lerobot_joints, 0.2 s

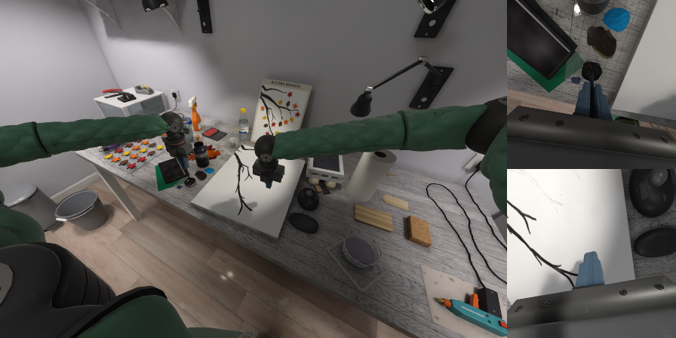R joints 97 12 -108 110 80 -74 104, 633 155 881, 19 -2 -98, -7 -100 1, 0. L joints 86 83 -96 115 85 -81 28, 614 554 883, 0 0 -100, -6 -100 0, 7. Torso joints 641. Base. Head 21 41. Camera 140 36 1409, 70 27 -66, 35 -93 0
{"right_j1.pos": 97.0, "right_j2.pos": 12.2, "right_j3.pos": -108.2, "right_j4.pos": 109.9, "right_j5.pos": 79.5, "right_j6.pos": -74.4, "right_j7.pos": 104.1, "right_grip.pos": 0, "left_j1.pos": 86.1, "left_j2.pos": 83.5, "left_j3.pos": -96.4, "left_j4.pos": 114.8, "left_j5.pos": 84.7, "left_j6.pos": -80.7, "left_j7.pos": 28.5, "left_grip.pos": 6, "t1.pos": 641.4, "forward.pos": 0.0, "left.pos": 0.0, "turn_left.pos": 0.0, "pan.pos": 20.8, "tilt.pos": 40.7}

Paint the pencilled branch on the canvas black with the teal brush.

{"right_j1.pos": 94.8, "right_j2.pos": 15.3, "right_j3.pos": -108.5, "right_j4.pos": 113.2, "right_j5.pos": 82.4, "right_j6.pos": -73.3, "right_j7.pos": 102.8, "right_grip.pos": 0, "left_j1.pos": 85.9, "left_j2.pos": 83.5, "left_j3.pos": -96.6, "left_j4.pos": 114.7, "left_j5.pos": 84.5, "left_j6.pos": -80.4, "left_j7.pos": 28.5, "left_grip.pos": 0, "t1.pos": 641.0, "forward.pos": 0.0, "left.pos": 0.0, "turn_left.pos": 0.0, "pan.pos": 20.7, "tilt.pos": 40.7}
